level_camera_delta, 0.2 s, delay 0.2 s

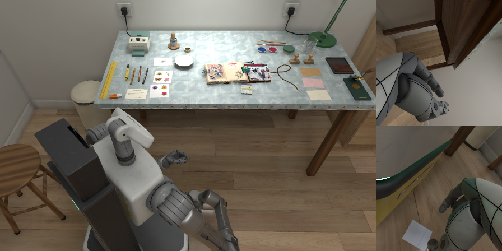R 20 1572 752, -1 100 0, -75 0 66, 34, tips 14 17 129, 16 87 133, 6 47 79, -11 43 71. L -20 1163 804, 75 -42 -51, -60 -10 -80, 2, tips 16 -37 134, 17 -64 136, 7 -47 80, -11 -44 71. Camera 1666, 0 75 67, 100 0 0

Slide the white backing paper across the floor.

R498533503500500499487t500508498i501491498m500500497r500500497 L500500500500500500501t500500500i500500500m500500500r500500500
